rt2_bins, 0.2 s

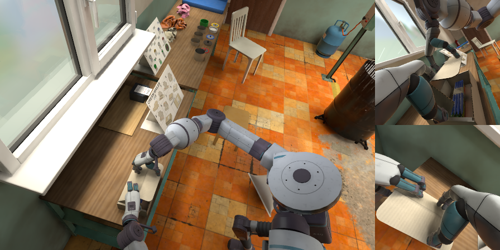R 781 -34 186, -26 -1 -96, 96 1 -26, 88, tips 22 4 153, 30 112 154, 6 112 154. L 802 100 147, 24 -47 -85, -39 75 -53, 90, tips 22 -3 153, 30 -113 154, 6 -112 154. Base. Camera 565 531 1328, 7 -64 -77, -95 -27 13

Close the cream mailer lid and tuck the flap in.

0 124 131 121 130 121 128 68 128 128 128 128 128 128 128 128 128 133 140 143 129 128 127 65 128 128 128 128 128 128 128 128 128 128 128 128
